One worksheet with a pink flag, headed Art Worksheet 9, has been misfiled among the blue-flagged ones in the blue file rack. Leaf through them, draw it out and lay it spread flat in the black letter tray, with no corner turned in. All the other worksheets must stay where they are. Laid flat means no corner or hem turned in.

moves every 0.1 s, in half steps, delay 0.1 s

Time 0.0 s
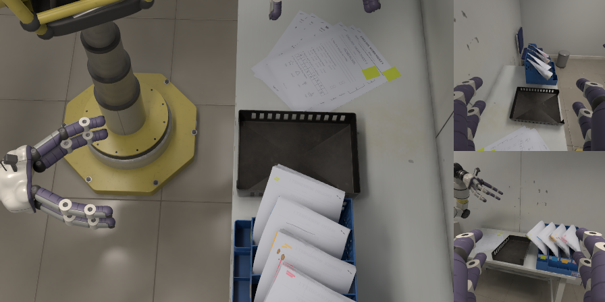C564 R426840399598507516516493402202t529383735i529616735m471616735r471384735e294926441 L555814497508551415400504493202t529617735i529383734m471383734r471617734e596864624

hold
Rt500512505i500494503m500494503r500506503
Rt500558516i500470511m500470511r500530511
Rt500609511i500435516m500435516r500565516
Rt500641483i500421512m500421512r500579512
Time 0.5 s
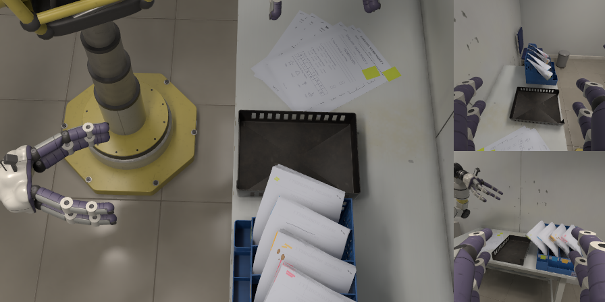C564 R426840399598507516516493402154t529420747i529600742m471600742r471400742e294926441 L555814497508551415400504493202t529617735i529383734m471383734r471617734e596864624

Rt500619462i500429504m500429504r500571504
Rt500566468i500458499m500458499r500542499
Rt500531480i500487499m500488499r500512499
Rt498527480i500478497m500501499r500499499
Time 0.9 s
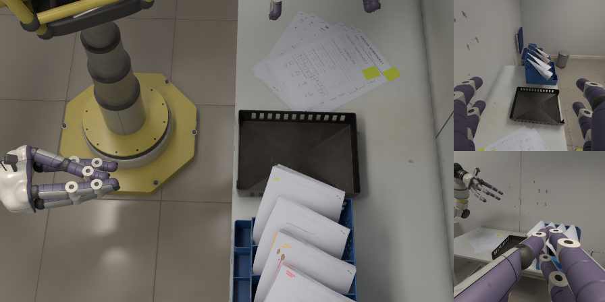C564 R426840399598507516516493402000t529532732i529550753m471522750r471478750e294926441 L555814497508551415400504493202t529617735i529383734m471383734r471617734e596864624

Rt492509492i500462485m500486486r500514486
Rt480485500i500460458m500488459r500512459
Rt477472502i500469431m500492433r500508433
Rt478466504i500471434m500507439r500493439
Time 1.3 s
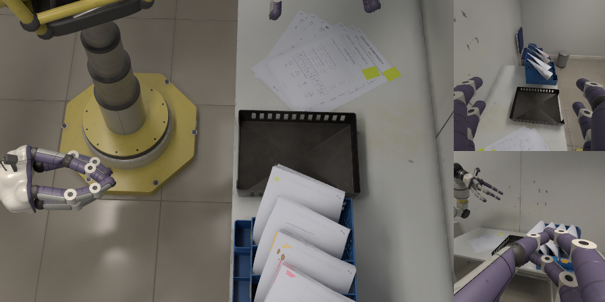C564 R426840399598507516517493402000t516528730i529540736m471510725r471490725e294926441 L555814497508551415400504493202t529617735i529383734m471383734r471617734e596864624

Rt492480501i500492459m500505466r500495466
Rt495489500i500505486m500505486r500495486
Ri500504495m500503495r500497495
Rt499499500i500501495 Lt500499500i500501500m500501500r500499500
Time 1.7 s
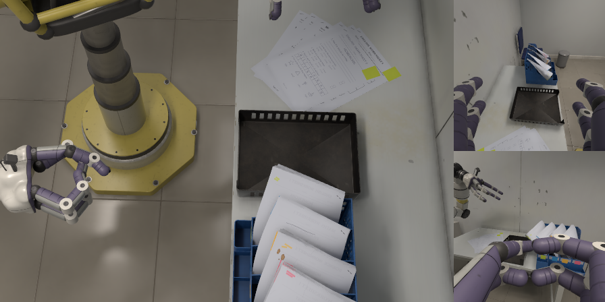C564 R426840399598507516516493402000t501499733i529519677m471516676r471484676e294926441 L555814497508551415400504493202t529617735i529383734m471383734r471617734e596864624

R518506499505504502500t500502500 L500494475500496504500t500488500i500512500m500512500r500488500
R544514501514512504500 L500486434500490509500i500512500m500512500r500488500
R560518501519518505500t500501501i500499499 L500482409502488512500t500490500i500511500m500511500r500489500
R560518501519518505500t499500501 L499482407502488512500t500494500i500511500m500511500r500489500
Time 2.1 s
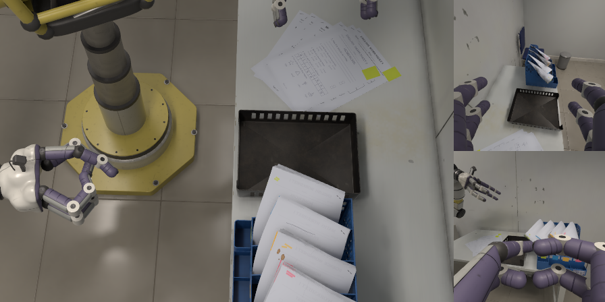C564 R432842399599508512512500401000t501500733i529519674m471518673r471482673e296927441 L556813488510553416401500488185t529605735i529395735m471395735r471605735e598855625

R557516500516518505500e533512509 L500482418500490512500t500495500i500511500m500511500r500489500
R557516500516516505500t500500501 L501484419497490511500t500494500i500511500m500511500r500489500
R556516501516516505500i500499500 L499486420496490509500t500493500i500511500m500511500r500489500
R555516500516518505500 L495490416494490510500t500492500i500511500m500511500r500489500
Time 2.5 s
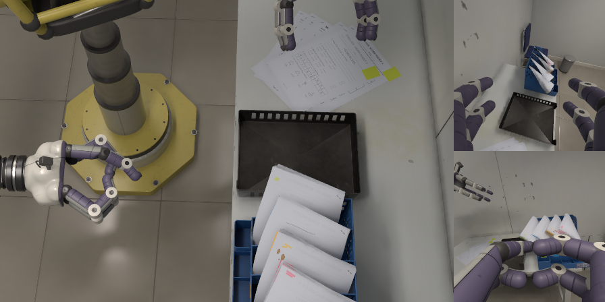C564 R443845399599511503502511401000t500500734i529519674m471518673r471482673e302928442 L556810473513556418402492480167t529599735i529406735m471406735r471594735e599820629

R560518501518518504500e549512510 L492498411495490512500t500492500i500511500m500511500r500489500
R565518503519520505500e561512512 L488512408497492511500t500492500i500511500m500511500r500489500
R566518500519520505500e566510512 L484526408497492511500t500491500i500512500m500512500r500488500
R570518503522520506500e572506510 L477532405497492511500t500491500i500512500m500512500r500488500
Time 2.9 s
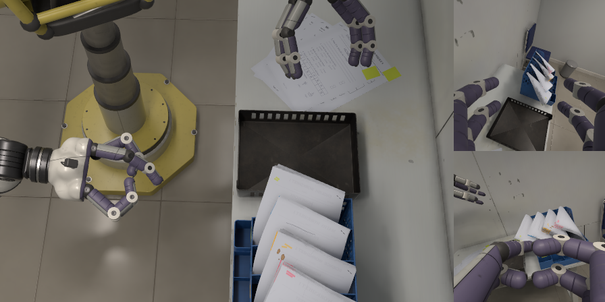C564 R456850398598515491487525404000t500500735i529518673m471518673r471482673e311930444 L554810452515558420406484470140t529587735i529421735m471421735r471578735e594789624

R569522501522520506500e575504511 L476538403497492511500t500491500i500512500m500512500r500488500
R571520500522520506500e579502516 L477538405496492509500t500491500i500511500m500511500r500489500
R569518501520520507500e584500515 L477538408496492509500t500490500i500505500m500505500r500495500
R572518502520520507500 L477536405497494511500t500490500i500504500m500504500r500496500
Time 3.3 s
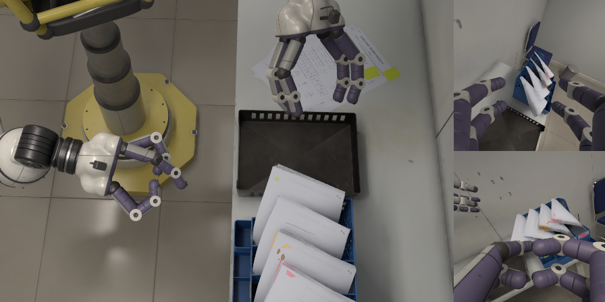C564 R471854397596522481474539412000t500500735i529518673m471518673r471482673e327931446 L550818432517560422410478463114t529575735i529436735m471436735r471564735e587767607

R572520502520522507500 L476538403499494510500t500490500
R571518500522522506500 L477538405499492510500t500499500i500506500m500506500r500494500
R572518502522520506500e590488526 L476536406499492510500t500490499i500519498m500519498r500481498
R569518501520520507500e588486527 L477536408499492510500t500497499i500504499m500504499r500496499
